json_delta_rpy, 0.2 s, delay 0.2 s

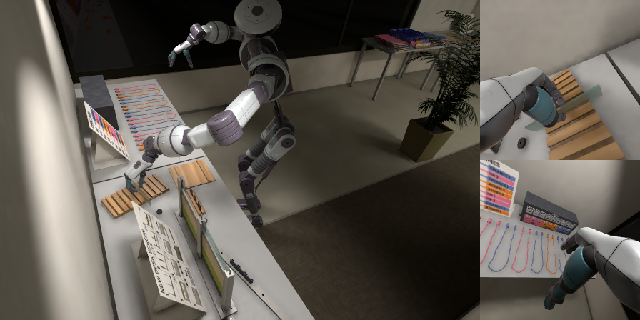R 562 -407 351, 0 0 -100, 100 0 0, 119, tips 21 -14 152, 30 130 154, 6 130 154. L 700 516 61, 1 0 -100, -75 -66 -1, 12, tips 21 -42 153, 29 -74 154, 6 -74 154. Base. Camera 309 1618 1150, -9 -77 -63, -100 5 8

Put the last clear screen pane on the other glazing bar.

{"left": {"grip": 0.00, "thumb": {"thumb_x": -0.3, "thumb_y": -1.6, "thumb_z": 0.0}, "index": {"index_x": 0.0, "index_y": 2.6, "index_z": 0.1}, "middle": {"middle_x": 0.0, "middle_y": 3.2, "middle_z": 0.1}}}
